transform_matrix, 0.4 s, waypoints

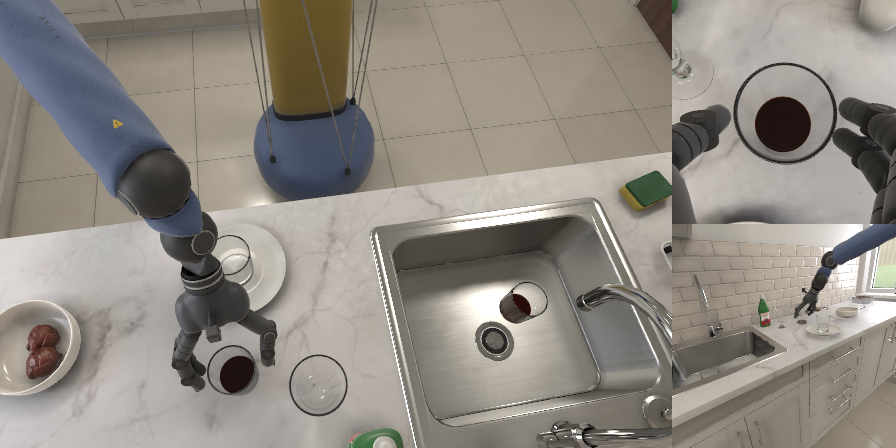R 1070 -290 984, 57 4 -82, 8 -100 0, 95, tips 0 -60 177, 15 58 178, -15 58 178. Camera 1202 -159 1772, -42 10 -90, 17 99 3
matrix: 0.821 0.075 0.566 1.070 0.061 -0.997 0.044 -0.290 0.568 -0.002 -0.823 0.984; gripper: 0.095; thumb: 0.000 -0.060 0.177; index: 0.015 0.058 0.178; middle: -0.015 0.058 0.178

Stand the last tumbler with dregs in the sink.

matrix: 0.820 0.062 0.569 1.073 0.050 -0.998 0.036 -0.289 0.570 -0.001 -0.821 0.980; gripper: 0.061; thumb: 0.000 -0.041 0.177; index: 0.015 0.038 0.178; middle: -0.015 0.037 0.178
